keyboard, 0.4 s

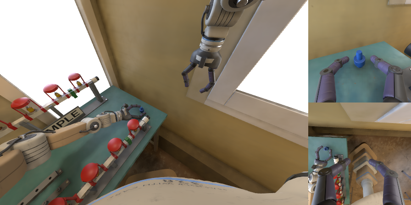R 166 274 325, -1 100 -2, 83 0 -56, 46, tips 0 -31 146, 0 31 147. L -87 556 419, 76 34 55, 59 0 -81, 54, tips 0 36 146, 0 -35 147. Base. Camera 585, 0 75 66, 100 0 0

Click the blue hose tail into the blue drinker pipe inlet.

L> a1 w1 x7 thumb 0 -5 0 index 0 6 0
